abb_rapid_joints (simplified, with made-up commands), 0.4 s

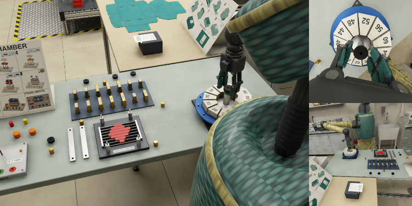R joints 129 73 49 127 97 81 -48, 558 -370 140, -1 0 -100, -99 -13 1, 51. Torso joints 649. Base. Camera -159 391 899, 66 -39 -64, -51 -86 -1
MoveAbsJ [128.9,72.7,49.3,127.1,97.1,81.4,-47.7], v10, fine, tool0;
g_MoveTo 50.8;
Set_torso [648.8];
Set_base [0.0,0.0,0.0];

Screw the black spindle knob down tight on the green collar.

MoveAbsJ [127.4,73.1,51.0,127.0,97.1,82.0,-95.2], v20, fine, tool0;
